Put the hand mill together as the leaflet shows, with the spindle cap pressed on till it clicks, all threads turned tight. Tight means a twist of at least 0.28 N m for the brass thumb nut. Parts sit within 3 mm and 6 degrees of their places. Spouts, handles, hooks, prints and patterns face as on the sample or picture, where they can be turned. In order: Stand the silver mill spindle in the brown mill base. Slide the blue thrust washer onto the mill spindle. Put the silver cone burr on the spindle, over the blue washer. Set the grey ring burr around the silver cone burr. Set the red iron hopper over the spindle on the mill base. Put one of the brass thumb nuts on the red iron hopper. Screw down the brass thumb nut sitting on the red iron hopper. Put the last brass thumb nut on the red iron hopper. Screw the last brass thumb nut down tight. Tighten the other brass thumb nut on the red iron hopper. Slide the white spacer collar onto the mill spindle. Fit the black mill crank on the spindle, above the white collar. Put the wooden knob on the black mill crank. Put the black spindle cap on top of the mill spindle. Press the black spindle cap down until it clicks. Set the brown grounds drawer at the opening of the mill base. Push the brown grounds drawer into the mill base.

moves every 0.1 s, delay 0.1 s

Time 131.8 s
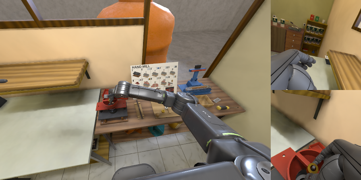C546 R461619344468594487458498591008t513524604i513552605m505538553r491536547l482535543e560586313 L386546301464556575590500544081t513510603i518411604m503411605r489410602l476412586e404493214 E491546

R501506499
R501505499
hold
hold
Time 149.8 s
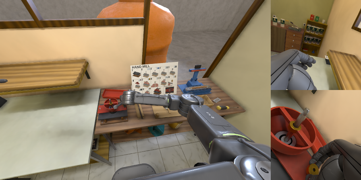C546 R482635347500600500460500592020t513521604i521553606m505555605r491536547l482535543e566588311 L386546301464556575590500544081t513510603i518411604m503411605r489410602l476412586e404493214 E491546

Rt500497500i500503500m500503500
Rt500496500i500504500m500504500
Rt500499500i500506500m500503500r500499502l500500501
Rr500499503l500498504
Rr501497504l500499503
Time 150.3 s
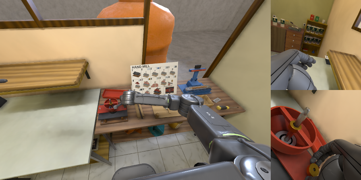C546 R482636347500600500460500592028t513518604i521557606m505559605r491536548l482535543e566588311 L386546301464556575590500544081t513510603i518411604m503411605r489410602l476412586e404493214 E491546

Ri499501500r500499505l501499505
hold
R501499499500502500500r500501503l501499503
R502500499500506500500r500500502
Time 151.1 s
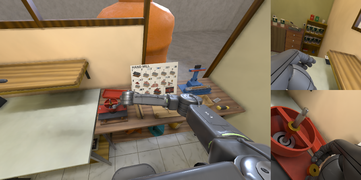C546 R481636347500600500465500594029t513519604i520560606m505560605r492534555l482533550e564587312 L386546302464556575590500544081t513510603i518411604m503411605r489410602l476412586e404493215 E491546

R509499482e508478509
R531499491e528478505
R536500507e530482502
R525500523e517487502
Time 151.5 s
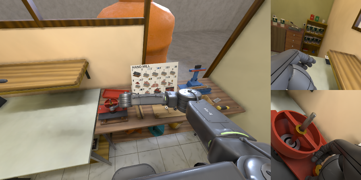C546 R481636344500600500466500594031t513519604i520560606m506563606r492534555l482533550e565582315 L386546301464556575590500544081t513510603i518411604m503411605r489410602l476412586e405493214 E491546

R501500523
R476500511i500496499
R468499492i500499499
R478499475
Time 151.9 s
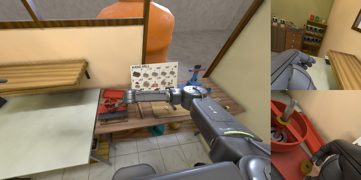C546 R482636350500600500466501594031t509516604i520560605m505560605r492534555l482533550e563579316 L386546301464556575590500544081t513510603i518411604m503411605r489410602l476412586e404493214 E491546

R500499475t506505500i500501500
R527500488e528499496
R535500507t501501500e530494497
R525500523e517492500
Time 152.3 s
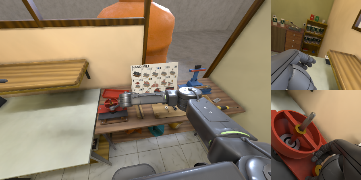C546 R481636344500600500466500594031t513518604i520560605m505563606r492534555l482533550e565580315 L386546301464556575590500544081t513510603i518411604m503411605r489410602l476412586e405493214 E491546

R501500522i499497500
R475499510
R467499492
R477499475
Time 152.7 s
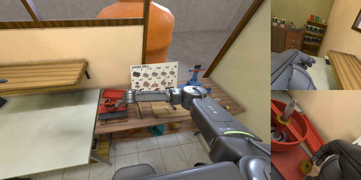C546 R484636350500600500466500594030t512518604i520561605m505560605r492534555l482533550e565579316 L386546301464556575590500544081t513510603i518411604m503411605r489410602l476412586e404493214 E491546

R500499475
R527499488t503504500e527497497
R535500507t500501500
R525500523
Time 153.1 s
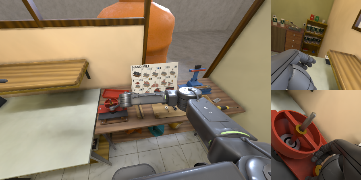C546 R481636344500600500466500594031t513518604i520560605m505563606r492534555l482533550e565580315 L386546301464556575590500544081t513510603i518411604m503411605r489410602l476412586e405493214 E491546

R502500522
R476499510
R468499492
R477500475
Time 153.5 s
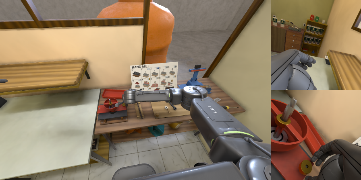C546 R482636350500600500466501594031t509516604i520560605m505560605r492534555l482533550e563579316 L386546301464556575590500544081t513510603i518411604m503411605r489410602l476412586e404493214 E491546

R500499475t506505500e504502499
R527500488e526497497
R535500507t501501500
R525500523
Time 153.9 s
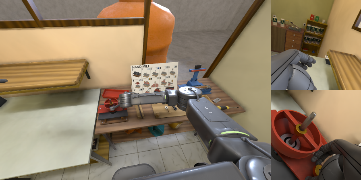C546 R481636344500600500466500594031t513518605i520560605m505563606r492534555l482533550e565580315 L386546301464556575590500544081t513510603i518411604m503411605r489410602l476412586e405493214 E491546

R510500526
hold
R498499510
hold
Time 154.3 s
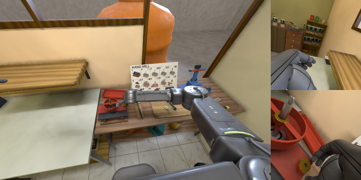C546 R486636351500600500466500594029t513518605i520560605m505560605r492534555l482533550e567578315 L386546301464556575590500544081t513510603i518411604m503411605r489410602l476412586e404493214 E491546

hold
hold
R484499493
R470499486
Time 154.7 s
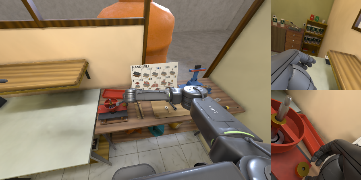C546 R486636352500600500466500594029t513518605i520560605m505560605r492534555l482533550e568578315 L386546301464556575590500544081t513510603i518411604m503411605r489410602l476412586e404493214 E491546

R472499475e476504502
R486498469501500501500
R513498479t508506500
R534499497t503503500
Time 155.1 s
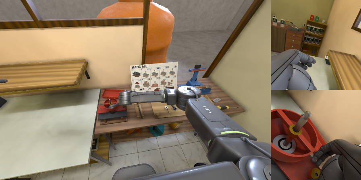C546 R478636346500600500466500594031t511516605i520560605m505560605r492534555l482533550e561579316 L386546301464556575590500544081t513510603i518411604m503411605r489410602l476412586e404493214 E491546

R531500516t500501500
R515500525
R488500517e481497504
R468499502e467499505
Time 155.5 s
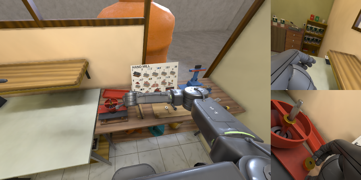C546 R486636348500600501466499594029t513519605i520561606m505560605r492534555l482533550e569579315 L386546301464556575590500544081t513510603i518411604m503411605r489410602l476412586e404493214 E491546

R471499483
R487499472t504502500
R514500480t506506500
R534500496t502502500
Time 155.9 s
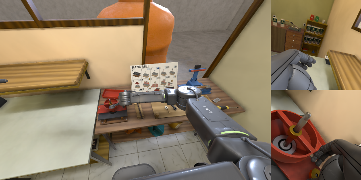C546 R479636345500600501466499594030t512517605i520560605m505560605r492534555l482533550e563580316 L386547301464556575590500544081t513510603i518411604m503411605r489410602l476412586e405493214 E491546

R531500516
R514500525e506493502
R488500517
R468499502
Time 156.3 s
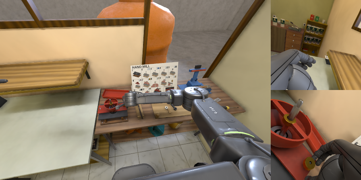C546 R486636348500600501466499594030t513519605i520562606m505560605r492534555l482533550e569579315 L386546301464556575590500544081t513510603i518411604m503411605r489410602l476412586e404493214 E491546

R471499483
R487499472
R514499480t505506499
R535499497e532496496
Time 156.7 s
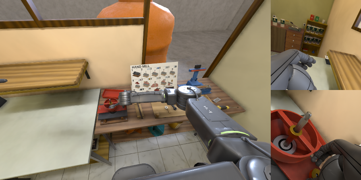C546 R479636346500600500466500594031t512517605i520560605m505560605r492534555l482533550e562579316 L386546301464556575590500544081t513510603i518411604m503411605r489410602l476412586e404493214 E491546

R531499516t500501500e524491499
R514500525t499499500e506491502
R487500517e482497504
R468499502
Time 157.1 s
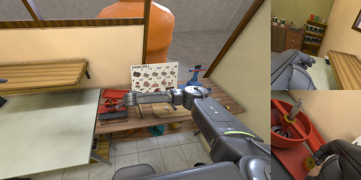C546 R486636348500600501466499594030t513519604i520562606m505560605r492534555l482533550e569578315 L386546301464556575590500544081t513510603i518411604m503411605r489410602l476412586e404493214 E491546

R471499483
R487499472t504503500
R514500480t506506500
R535500496t502503500
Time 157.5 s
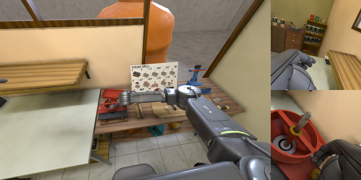C546 R479636346500600500466500594031t511516604i520560605m505560605r492534555l482533550e562579316 L386546301464556575590500544081t513510603i518411604m503411605r489410602l476412586e404493214 E491546

R531499516t500501500e525493498
R514500525
R488499518
R468499502
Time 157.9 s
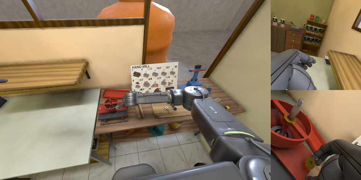C546 R486636349500600500466499594029t513519604i520561605m505560605r492534555l482533550e567578315 L386546301464556575590500544081t513510603i518411604m503411605r489410602l476412586e404493214 E491546

R471499483
R487499472
R514500480t506506500e516500498
R535500496
